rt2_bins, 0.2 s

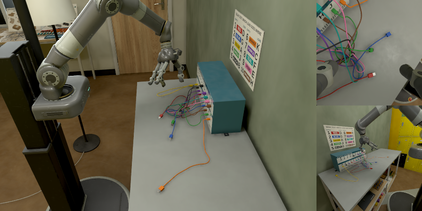R 597 186 248, 11 -42 -90, -81 -57 16, 104, tips 0 -64 176, 30 125 157, 0 63 178, -30 124 157. Base. Camera 510 -1015 893, 0 83 -55, 100 -4 -5

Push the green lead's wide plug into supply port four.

0 130 115 120 139 125 100 65 128 126 128 128 128 128 128 130 128 128 128 128 128 128 128
